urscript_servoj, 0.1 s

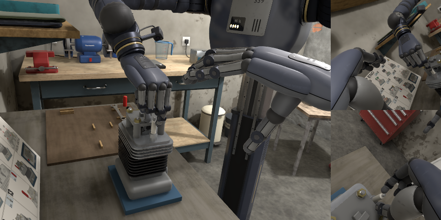R joints 87 28 -100 89 110 -43 -35, 529 9 1072, 1 6 -100, 8 99 6, 8, tips 14 30 124, 16 61 125, 6 44 71, -10 40 64, -22 39 58. L joints 51 36 -27 64 120 -87 -74, 594 195 1167, 3 -64 -76, -3 76 -65, 96, tips 15 12 123, 21 -106 124, 4 -107 125, -13 -107 121, -28 -103 103. Torso joints 840. Base. Camera 895 335 1286, -72 -58 -36, -65 76 7
servoj([1.5241, 0.4920, -1.7463, 1.5547, 1.9188, -0.7508, -0.6167]) # right
rq_move(235) # right
set_thumb([0.014, 0.030, 0.124]) # right
set_index([0.016, 0.061, 0.125]) # right
set_middle([0.006, 0.044, 0.071]) # right
set_ring([-0.010, 0.040, 0.064]) # right
set_little([-0.022, 0.039, 0.058]) # right
servoj([0.8972, 0.6219, -0.4678, 1.1117, 2.0995, -1.5127, -1.2962]) # left
rq_move(0) # left
set_thumb([0.015, 0.012, 0.123]) # left
set_index([0.021, -0.106, 0.124]) # left
set_middle([0.004, -0.107, 0.125]) # left
set_ring([-0.013, -0.107, 0.121]) # left
set_little([-0.028, -0.103, 0.103]) # left
set_torso([0.840])
set_base([0.000, 0.000, 0.0000])

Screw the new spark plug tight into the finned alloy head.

servoj([1.3939, 0.3949, -1.5390, 1.3239, 2.0431, -1.1117, -1.0998]) # right
rq_move(231) # right
set_thumb([0.013, 0.029, 0.124]) # right
set_index([0.016, 0.060, 0.125]) # right
set_middle([0.006, 0.044, 0.072]) # right
set_ring([-0.010, 0.040, 0.063]) # right
servoj([0.9022, 0.6194, -0.4691, 1.1019, 2.0992, -1.5168, -1.2978]) # left
set_thumb([0.016, 0.012, 0.123]) # left
set_middle([0.004, -0.106, 0.125]) # left
set_little([-0.028, -0.105, 0.103]) # left
set_torso([0.838])
set_base([0.000, 0.000, 0.0002])
